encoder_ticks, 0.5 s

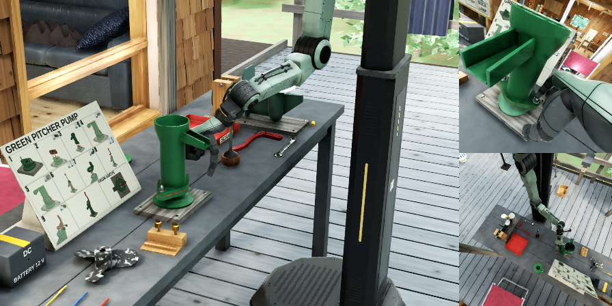R joints -74 4 82 -32 -61 79, 304 483 877, -3 24 -97, 99 16 1, 48, tips 19 12 147, 20 105 148, 8 53 89, -13 48 79. Torso joints 843. Base. Camera -607 2273 1761, 38 -84 -38, -91 -41 1
1207,2094,2982,1679,1357,2950,48,19,12,147,20,105,148,8,53,89,-13,48,79,843,0,0,2048

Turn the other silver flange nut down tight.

1191,2068,3010,1677,1341,2964,44,19,12,147,19,96,148,8,53,90,-13,48,79,843,0,0,2048
